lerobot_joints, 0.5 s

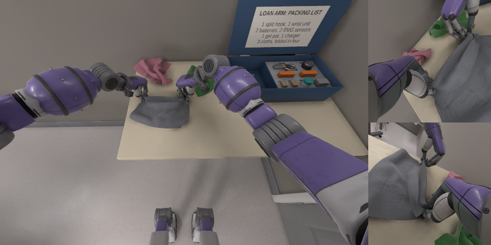R joints 69 11 -39 66 55 -66 -39, 582 -4 784, 0 0 -100, 43 91 0, 1, tips 16 35 124, 21 50 126, 6 51 126, -13 47 122. L joints 83 47 -77 85 59 -40 16, 583 187 783, 0 0 -100, -88 47 0, 0, tips 16 -38 125, 22 -50 126, 7 -48 125, -12 -47 122. Torso joints 422. Base. Head 0 60. Camera 157 0 1286, 50 0 -87, 0 -100 0
{"right_j1.pos": 69.3, "right_j2.pos": 11.0, "right_j3.pos": -38.9, "right_j4.pos": 66.4, "right_j5.pos": 55.1, "right_j6.pos": -66.5, "right_j7.pos": -38.9, "right_grip.pos": 1, "right_thumb_x.pos": 15.7, "right_thumb_y.pos": 34.7, "right_thumb_z.pos": 124.5, "right_index_x.pos": 21.0, "right_index_y.pos": 50.1, "right_index_z.pos": 125.5, "right_middle_x.pos": 6.3, "right_middle_y.pos": 51.4, "right_middle_z.pos": 125.7, "right_ring_x.pos": -12.7, "right_ring_y.pos": 47.4, "right_ring_z.pos": 122.0, "left_j1.pos": 82.8, "left_j2.pos": 46.8, "left_j3.pos": -77.0, "left_j4.pos": 85.3, "left_j5.pos": 58.6, "left_j6.pos": -39.9, "left_j7.pos": 15.6, "left_grip.pos": 0, "left_thumb_x.pos": 15.8, "left_thumb_y.pos": -37.9, "left_thumb_z.pos": 124.8, "left_index_x.pos": 21.7, "left_index_y.pos": -50.2, "left_index_z.pos": 125.6, "left_middle_x.pos": 6.7, "left_middle_y.pos": -48.3, "left_middle_z.pos": 125.4, "left_ring_x.pos": -12.1, "left_ring_y.pos": -47.2, "left_ring_z.pos": 121.9, "t1.pos": 421.6, "forward.pos": 0.0, "left.pos": 0.0, "turn_left.pos": 0.0, "pan.pos": -0.1, "tilt.pos": 60.1}

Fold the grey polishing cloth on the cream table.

{"right_j1.pos": 69.4, "right_j2.pos": 10.8, "right_j3.pos": -38.9, "right_j4.pos": 65.8, "right_j5.pos": 55.0, "right_j6.pos": -66.1, "right_j7.pos": -39.2, "right_grip.pos": 0, "right_thumb_x.pos": 17.7, "right_thumb_y.pos": 60.2, "right_thumb_z.pos": 114.0, "right_index_x.pos": 19.5, "right_index_y.pos": 37.1, "right_index_z.pos": 119.4, "right_middle_x.pos": 4.8, "right_middle_y.pos": 45.5, "right_middle_z.pos": 121.7, "right_ring_x.pos": -13.1, "right_ring_y.pos": 51.8, "right_ring_z.pos": 122.5, "left_j1.pos": 82.9, "left_j2.pos": 46.5, "left_j3.pos": -77.0, "left_j4.pos": 84.8, "left_j5.pos": 58.6, "left_j6.pos": -39.8, "left_j7.pos": 15.5, "left_grip.pos": 0, "left_thumb_x.pos": 18.3, "left_thumb_y.pos": -63.4, "left_thumb_z.pos": 112.8, "left_index_x.pos": 19.7, "left_index_y.pos": -36.7, "left_index_z.pos": 119.1, "left_middle_x.pos": 4.7, "left_middle_y.pos": -43.3, "left_middle_z.pos": 121.9, "left_ring_x.pos": -13.1, "left_ring_y.pos": -51.7, "left_ring_z.pos": 122.4, "t1.pos": 421.6, "forward.pos": 0.0, "left.pos": 0.0, "turn_left.pos": 0.0, "pan.pos": -0.1, "tilt.pos": 60.1}
